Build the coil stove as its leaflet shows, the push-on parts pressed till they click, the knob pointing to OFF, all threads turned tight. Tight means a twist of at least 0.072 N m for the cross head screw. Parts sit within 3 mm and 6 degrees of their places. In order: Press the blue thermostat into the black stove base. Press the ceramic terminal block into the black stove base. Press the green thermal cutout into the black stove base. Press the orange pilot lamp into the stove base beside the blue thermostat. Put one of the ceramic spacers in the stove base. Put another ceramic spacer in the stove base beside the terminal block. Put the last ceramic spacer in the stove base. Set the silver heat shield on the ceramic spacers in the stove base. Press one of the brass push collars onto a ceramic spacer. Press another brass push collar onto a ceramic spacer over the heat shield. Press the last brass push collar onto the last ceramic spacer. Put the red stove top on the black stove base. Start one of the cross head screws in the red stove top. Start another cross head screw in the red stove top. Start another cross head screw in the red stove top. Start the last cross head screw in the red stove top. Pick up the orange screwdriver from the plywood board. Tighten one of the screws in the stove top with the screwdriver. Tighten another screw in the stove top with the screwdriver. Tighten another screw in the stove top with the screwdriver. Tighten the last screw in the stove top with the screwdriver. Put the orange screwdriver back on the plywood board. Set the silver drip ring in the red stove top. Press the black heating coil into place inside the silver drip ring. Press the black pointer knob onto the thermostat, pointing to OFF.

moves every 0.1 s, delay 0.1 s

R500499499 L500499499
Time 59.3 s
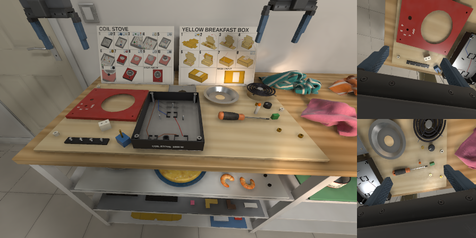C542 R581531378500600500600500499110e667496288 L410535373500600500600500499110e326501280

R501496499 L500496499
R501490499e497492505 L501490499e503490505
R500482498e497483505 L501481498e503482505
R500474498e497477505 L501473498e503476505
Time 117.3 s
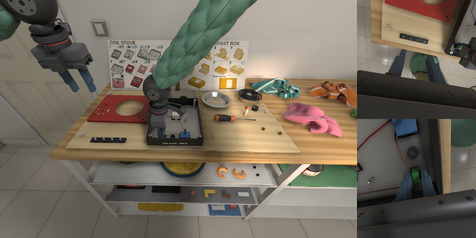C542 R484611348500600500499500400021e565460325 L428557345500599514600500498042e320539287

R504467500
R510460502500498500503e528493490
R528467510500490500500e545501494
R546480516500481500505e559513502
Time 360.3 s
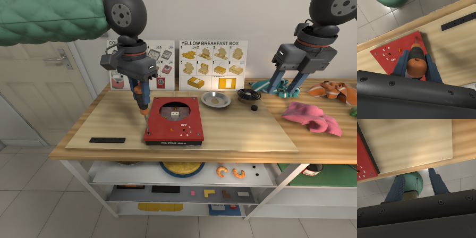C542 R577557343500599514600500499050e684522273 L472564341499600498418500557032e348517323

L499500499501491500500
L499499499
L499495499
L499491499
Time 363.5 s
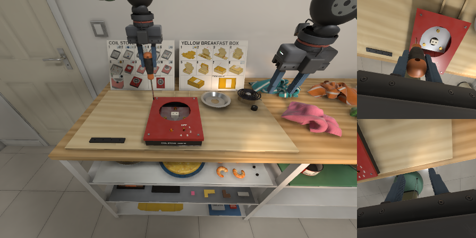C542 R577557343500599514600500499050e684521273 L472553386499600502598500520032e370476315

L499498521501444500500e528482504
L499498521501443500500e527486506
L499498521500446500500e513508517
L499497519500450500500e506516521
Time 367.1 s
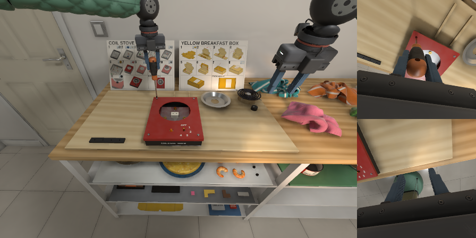C542 R577557343500599514600500499050e684521273 L472563403499600501600501501032e369497330

L498501499501559500500e497520509
L498501499501559500500
L498501499500558500500e499520510
L498501500500558500500
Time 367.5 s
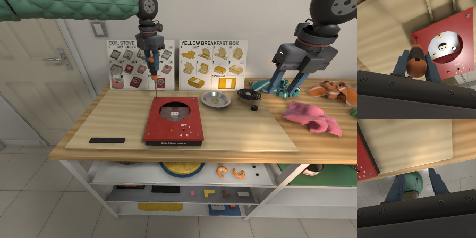C542 R577557343500599514600500499050e684521273 L472563403501600501567500426032e366504332

L499501500501559500500e501518509
L499501499501557500500
L499501499501559500500e502518509
L498501500501558500500e502517509
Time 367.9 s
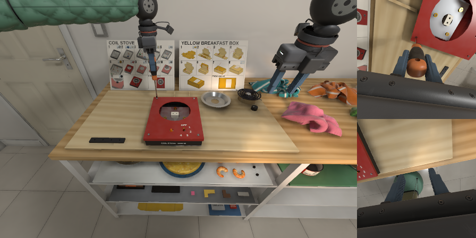C542 R577557343500599514600500499050e684521273 L472563403501600499489500401032e365511334

L498501500501558499500
L499501500501558499500e504516509
L499501500501559500500
L500501499501558500500e505514508
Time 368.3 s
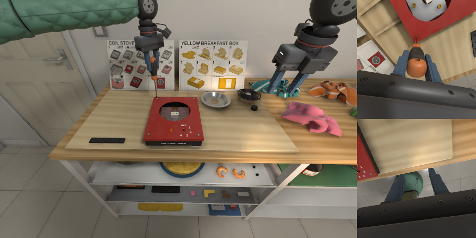C542 R577557343500599514600500499050e684522273 L472563403501600498419500441032e365516336

L499501499501558499500
L499501499501559499500e503514507
L499501499500559499500
L499501499500555499500e504513507
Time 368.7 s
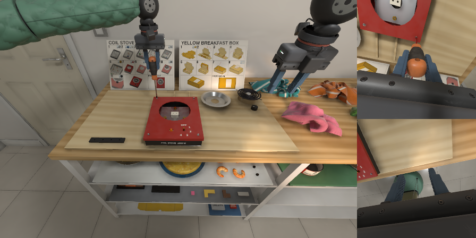C542 R577557343500599514600500499050e684521273 L472563403500600498402500521032e365521338

L499501499501535500500
L499501499501514500500
hold
hold
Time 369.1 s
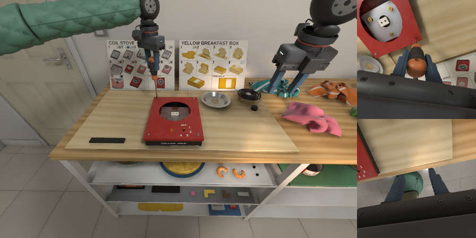C542 R577557343500599514600500499050e684522273 L472564403499600498419500559032e365523339

L499496499500496500500
L498492499500489500500
L498492499501470500500e503494500
L498495498501453500500e503491499
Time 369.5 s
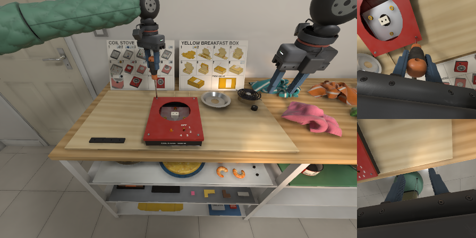C542 R577557343500599514600500499050e684521272 L472562403499600498413500549032e365521338

L499497498500444500500e503491499
L499497499500441499500
L499498499500441500500e503491499
L498499499500441500500
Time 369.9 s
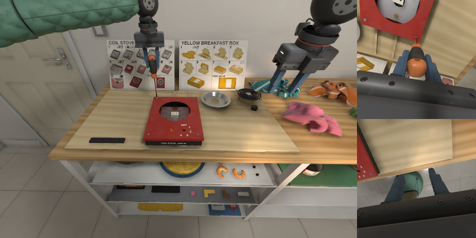C542 R577557343500599514600500499050e684521272 L472561403501600499405500470032e365516336

L499499499500443500500e504489499
L499499498500442500500
L499498498500441500500e505487498
L499498499500441500500
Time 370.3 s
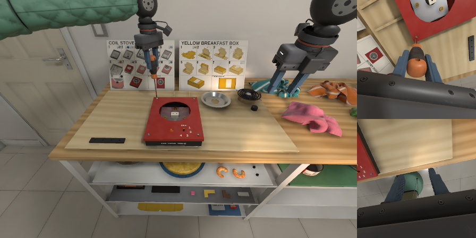C542 R577557343500599514600500499050e684522272 L472562403502600499459500409032e365511334

L499498499500442500500e506487498
L499499499500442500500
L499498499500443500500e507486498
L499498498500441500500
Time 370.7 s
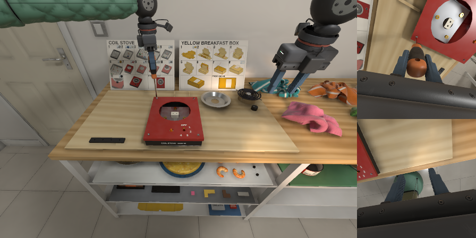C542 R577557343500599514600500499050e684521272 L472562403501600501541500409032e366504331

L499498498500442500500e508485498
L499499499500441500500
L498498499500441500500e511483498
L499499498500442500500
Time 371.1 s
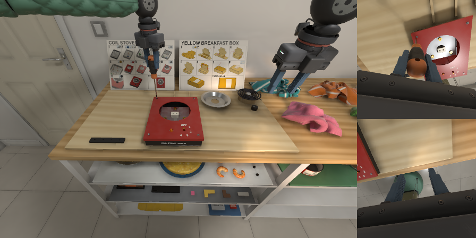C542 R577557343500599514600500499050e684522272 L472562403500600501596500471032e368497329

L499498499501442500500e513483499
L499499499501442500500
L499498499500442500500e515482498
L499498499500442500500
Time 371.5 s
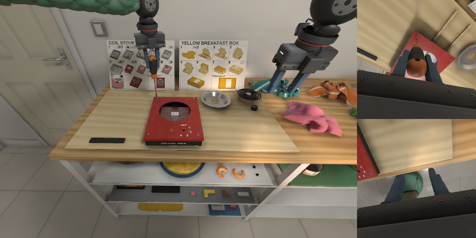C542 R577557343500599514600500499050e684522272 L472562403499600501585500553032e372488326

L499498499500445500500e516482498
L499502499500466500500
L499506499501493500500
L498507498500524500500
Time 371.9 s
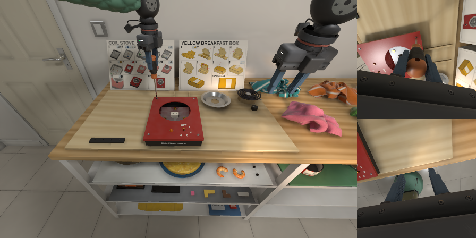C542 R577557343500599514600500499050e684521273 L472563403498600500540501592032e375483325

L498502499500546500500e494522512
L498502499500556500500
L498501499500559500500e494524512
L498501499500560500500
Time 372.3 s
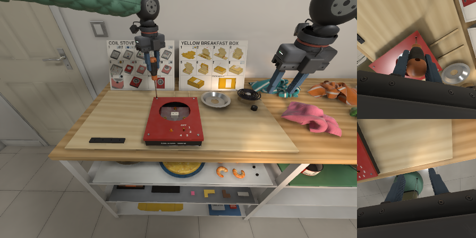C542 R577557343500599514600500499050e684521273 L472564403499600502586500551032e370492328

L498502498500561500500e496523511
L498502499500559500500
L498501499500559501500e498522511
L498501499500560501500e499521511
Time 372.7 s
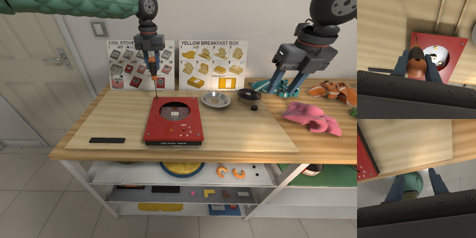C542 R577557343500599514600500499050e684521273 L472564403501600502594500467032e367500330

L498501499500559501500
L498502499501559500500e500520510
L498502499501559500500
L498502499501559501500e501518509
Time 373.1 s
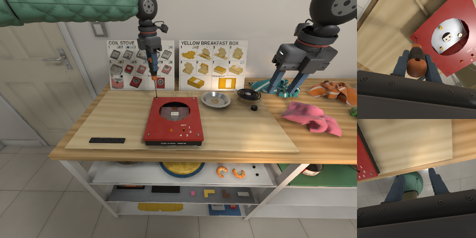C542 R577557343500599514600500499050e684521273 L472564403502600500538499408032e365507332

L498502500501560501500
L498502500501559501500e503517509
L498502500501560500500
L498502499501559500500e504515509
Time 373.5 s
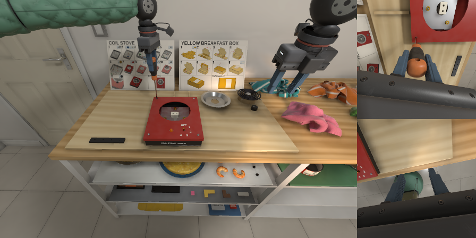C542 R577557343500599514600500499050e684521273 L472563403502600499456500410032e365513335

L498502499501560500500
L499501499501560500500e505515509
L499501500501560500500
L499502500501560500500e505514508
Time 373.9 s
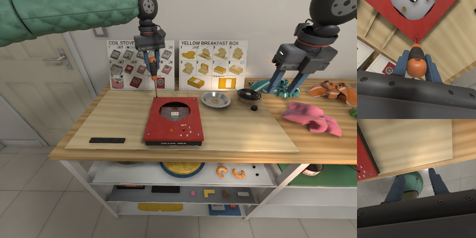C542 R577557343500599514600500499050e684522273 L472563403501600498403500474032e365519337

L499501499501559500500
L499501499501558500500e504513507
L499501499501541500500
L498501499500518499500
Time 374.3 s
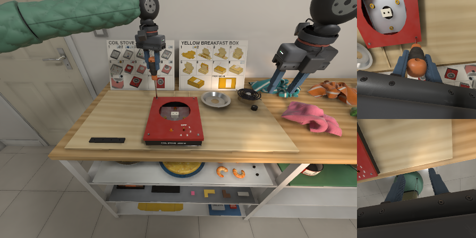C542 R577557343500599514600500499050e684521273 L472564403499600498415500552032e365522338

hold
L499501499501501500500
hold
hold
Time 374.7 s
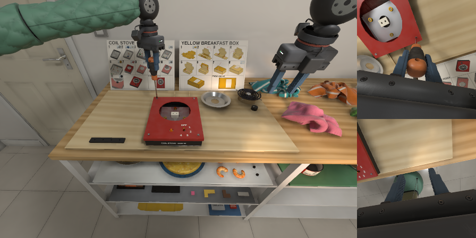C542 R577557343500599514600500499050e684521273 L472564403499600498419500559032e365522338

L498497500500497500500
L498492500500490500500
L498491499501471500500e503493500
L499494498501453500500e503490499
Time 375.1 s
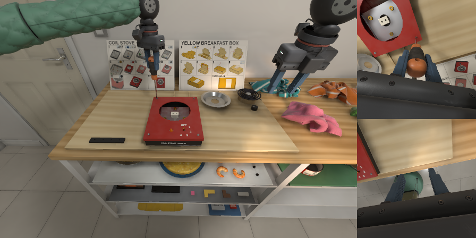C542 R577557343500599514600500499050e684521272 L472562403499600498413500549032e365521338

L499497497500443500500e503490499
L499498498500442500500
L498498499500440500500e504490499
L498499499500441500500
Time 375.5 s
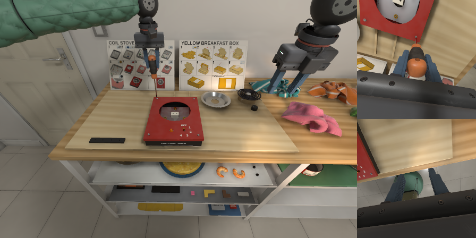C542 R577557343500599514600500499050e684522272 L472562403500600498404500471032e365516336

L499498499500441500500e504489498
L499499499500442500500
L499498499501442500500e504488498
L499498498500442500500e505486498
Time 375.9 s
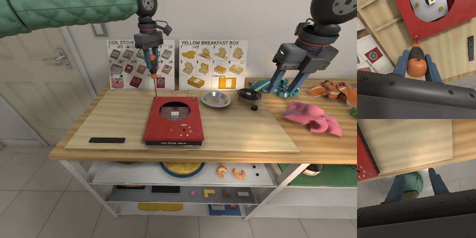C542 R577557343500599514600500499050e684521272 L472562403502600499459500409032e365510333

L499498498500442500500
L499499499500441500500e507488499
L499499499500441500500
L499498499500441500500e508485498
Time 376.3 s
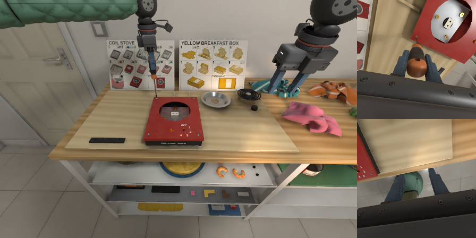C542 R577557343500599514600500499050e684521272 L472562403501600501541500409032e366504331

L499498498500441500500
L499498498500442500500e510483498
L499499499500441500500
L499498499500440500500e512482498
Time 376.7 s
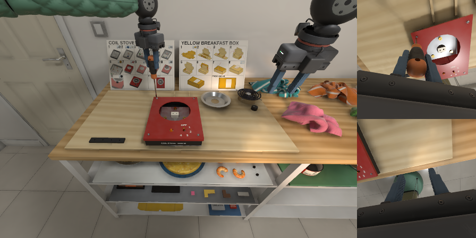C542 R577557343500599514600500499050e684521272 L472562403500600501595500470032e369496329

L499499499500441500500
L499498499501442500500e514483498
L498499499501442500500e515482498
L499497499500441500500
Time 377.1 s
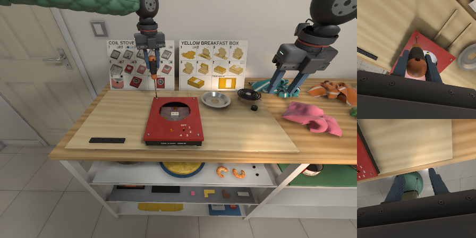C542 R577557343500599514600500499050e684521272 L472562403499600501586500552032e372487326

L499498499500443500500e517483499
L499503499500465500500
L499506499501495500500
L498506499500525500500e498515510
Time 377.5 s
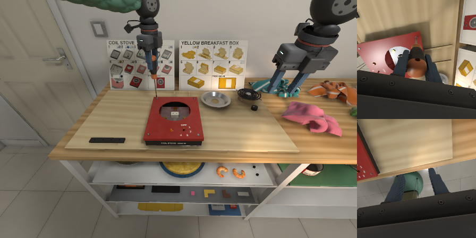C542 R577557343500599514600500499050e684521273 L472563403498600500540501592032e375483325

L498502498500546500500e494521512
L498501498500557500500e493524513
L498501499500558500500
L498501499499559500500e495525512
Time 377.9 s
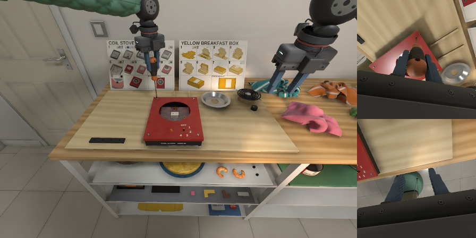C542 R577557343500599514600500499050e684521273 L472564403499600502587500549032e370491327

L498501499500559501500
L498501498500559501500e497523511
L498501498500560501500e497522511
L498501499500560501500e499521511
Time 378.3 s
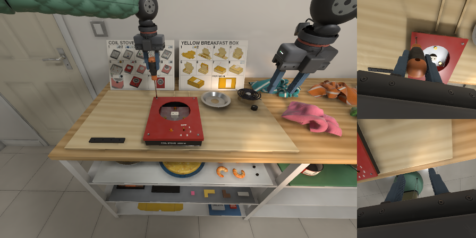C542 R577557343500599514600500499050e684521273 L472563403501600502595500468032e367499330

L498501499500560501500e499521511
L497501499500560501500e500521511
L497502499500559501500e501519510
L498502499500560501500
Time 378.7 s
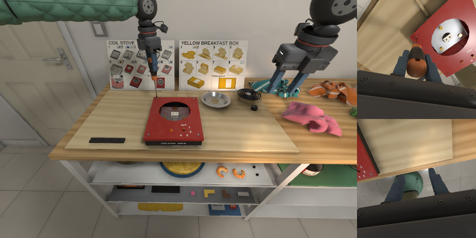C542 R577557343500599514600500499050e684522273 L472564403502600501538500407032e365507332

L498501499501559501500e503518510
L498501499501559501500
L498501499501559501500e504516510
L498501500501560501500
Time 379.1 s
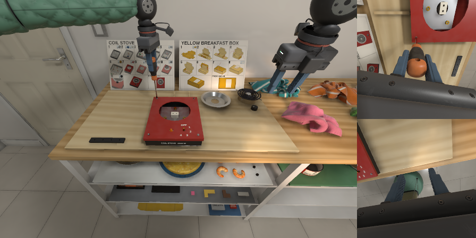C542 R577557343500599514600500499050e684521273 L472564403502600499456500410032e364513334

L498501500500559501500e505515509
L498501500500560500500e505514508
L498501499501559500500
L499501499501560500500e505515509
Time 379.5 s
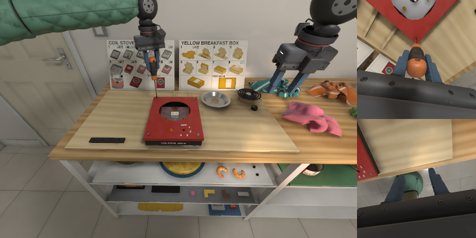C542 R577557343500599514600500499050e684521273 L472563403501600497404501473032e365518336

L499501499501560500500
L499501499501559500500e505513508
L498501499501540500500
L498501499501519500500
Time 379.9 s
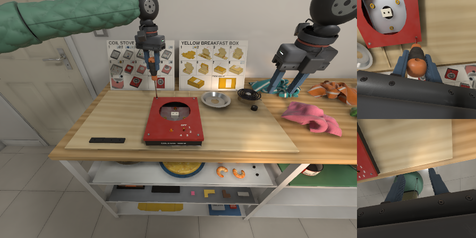C542 R577557343500599514600500499050e684521273 L472564403500600498415501552032e365522338

hold
hold
L499497499500496501500
L499492499500489501500
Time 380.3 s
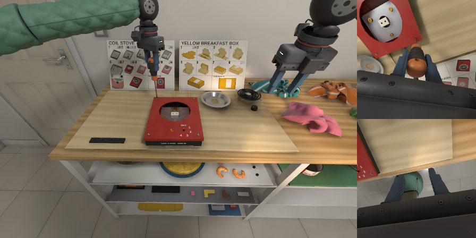C542 R577557343500599514600500499050e684522273 L472564403500600498419501558032e365522338

L499491499500471500500e505493501
L499494499501453500500e504490499
L498497498500444500500e504490499
L499498498500441500500
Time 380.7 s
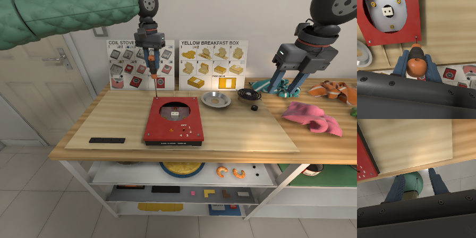C542 R577557343500599514600500499050e684521272 L472562403500600498401500513032e365517336

L499498499500442500500e504491500
L499499499500441500500
L499498499500441500500e504488498
L498499499500442500500
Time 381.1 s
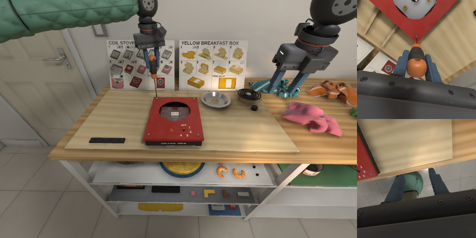C542 R577557343500599514600500499050e684522272 L472562403501600499424500435032e365513335

L499498499500440500500e505487498
L499499498500441500500
L499498498500442500500e506486498
L498499499500441500500
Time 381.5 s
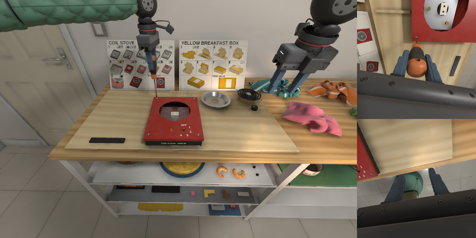C542 R577557343500599514600500499050e684522272 L472562403502600500500500400032e365507332

L499498499500442500500e508485498
L499499498500441500500
L499497498500442500500e510484499
L499498499500441500500
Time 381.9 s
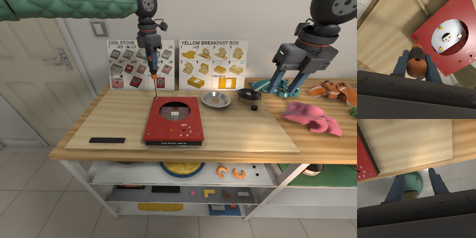C542 R577557343500599514600500499050e684521272 L472562403501600501575500434032e367499330

L499498499500441500500e512483499
L499499499500442500500
L499498499501442500500e514483498
L499499498500440500500
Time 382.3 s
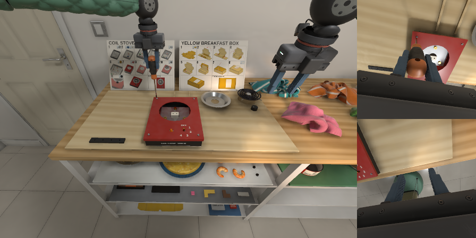C542 R577557343500599514600500499050e684522272 L472562403500600501599500512032e370492327

L499498498500441500500e516481498
L499499499500441500500
L499498500501445500500e517482498
L499503499500467500500
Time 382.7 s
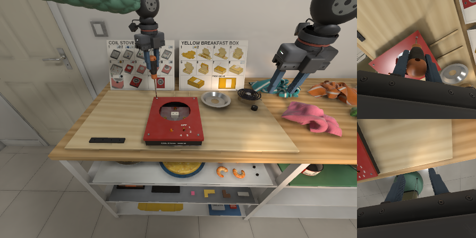C542 R577557343500599514600500499050e684522273 L472562403498600500556501583032e375483324

L499505499500494500500
L498505499500524500500
L498502499500546500500e493521512
L498502499500556500500
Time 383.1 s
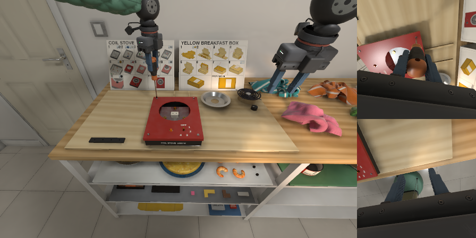C542 R577557343500599514600500499050e684521273 L472564403498600501560500580032e373486326

L498501498500559500500e494524512
L498501498500559500500
L498501498500560501500e496523511
L498501499500560501500e497522511
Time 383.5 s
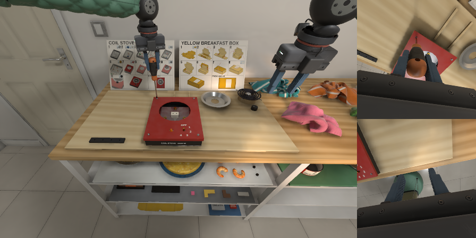C542 R577557343500599514600500499050e684521273 L472564403500600502600500509032e369495328

L498501499500559500500
L498501499500558501500e498521511
L498501499500559501500
L498501499500560501500e500519510
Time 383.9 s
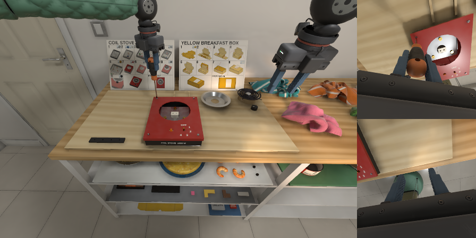C542 R577557343500599514600500499050e684521273 L472564403502600501573500432032e366503331

L498501499500559500500
L498501499501560501500e502518510
L498501499501559501500e503517510
L498501499501558501500e504516510
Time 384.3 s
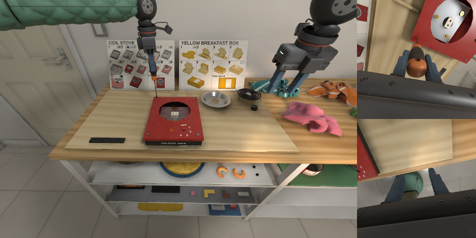C542 R577557343500599514600500499050e684521273 L472564403502600500496500400032e365510333

L498501499501559501500e505516510
L499501499500559501500
L499501500500558501500e505516510
L498501499500559500500e505514509
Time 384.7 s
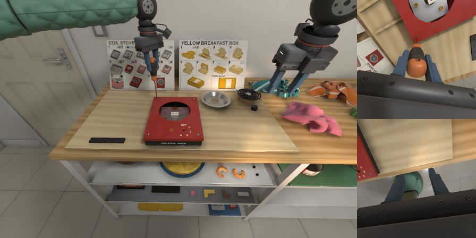C542 R577557343500599514600500499050e684521273 L472564403501600498422500437032e365515336

L498501499501559500500
L498501499501559500500e505514508
L499501499500559501500
L499501499500557501500e506512508
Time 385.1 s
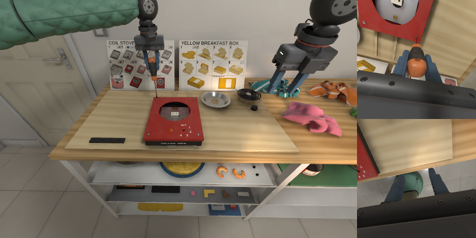C542 R577557343500599514600500499050e684521273 L472564403501600498401501516032e365520337

L499501499500541501500
L498501499500518500500
hold
hold
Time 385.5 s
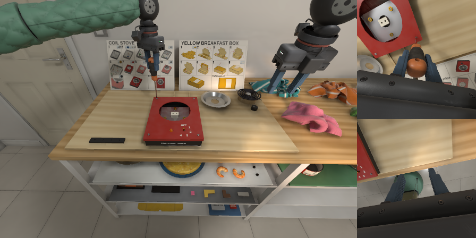C542 R577557343500599514600500499050e684521273 L472564403500600498419501559032e365522338

L499496499500496501500
L499492499500489501500
L499492499500471501500e506491501
L499495498500453500500e505490500
